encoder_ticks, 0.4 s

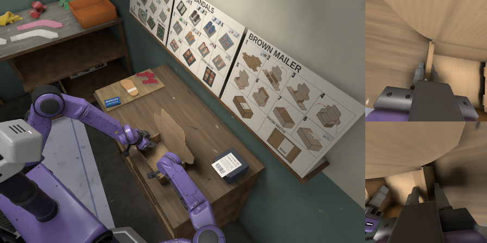R joints 114 47 63 120 -76 -66 109, 487 -104 870, 31 22 -92, -26 -92 -31, 42. L joints 142 1 24 114 -99 -19 102, 543 85 845, 54 -12 -83, -27 -96 -4, 14. Torso joints 655. Base. Camera 110 -479 1884, 48 40 -78, 63 -78 -1
3345,2579,2765,3409,1182,1302,3293,42,3661,2060,2321,3344,924,1826,3209,14,655,0,0,2048

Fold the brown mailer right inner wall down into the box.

3401,2421,2685,3427,1072,1144,3531,27,3646,2055,2326,3338,891,1804,3248,10,655,0,0,2048
